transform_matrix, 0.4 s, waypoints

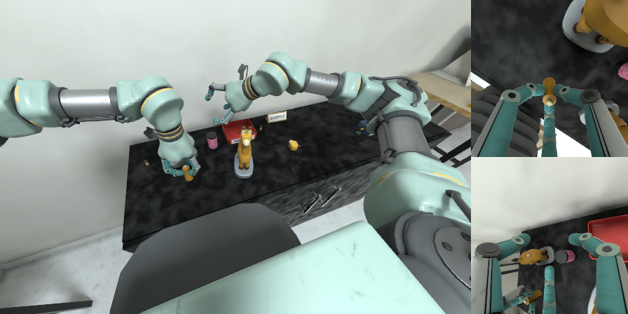R 574 -125 181, 58 51 -64, -40 -51 -76, 71, tips 0 -44 147, 38 22 146, -38 22 147. L 419 26 92, 0 1 -100, 96 -26 0, 17, tips 0 16 146, 14 -8 146, -14 -9 146. Base. Camera 98 -26 506, 60 -21 -78, -33 -95 0
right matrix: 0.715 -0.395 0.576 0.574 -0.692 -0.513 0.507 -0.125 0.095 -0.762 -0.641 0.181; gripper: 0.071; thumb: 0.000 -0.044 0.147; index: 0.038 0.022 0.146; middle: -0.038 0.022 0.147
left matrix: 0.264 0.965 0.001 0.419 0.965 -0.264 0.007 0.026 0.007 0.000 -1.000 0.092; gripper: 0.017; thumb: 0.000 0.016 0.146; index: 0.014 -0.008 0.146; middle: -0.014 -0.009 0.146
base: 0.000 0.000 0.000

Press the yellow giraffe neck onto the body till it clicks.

right matrix: 0.715 -0.395 0.576 0.574 -0.692 -0.513 0.508 -0.125 0.095 -0.762 -0.641 0.181; thumb: 0.000 -0.043 0.147
left matrix: 0.932 0.362 0.003 0.458 0.362 -0.932 0.006 0.024 0.005 -0.005 -1.000 0.136; gripper: 0.002; thumb: 0.000 0.001 0.139; index: -0.004 0.003 0.135; middle: 0.004 0.002 0.135
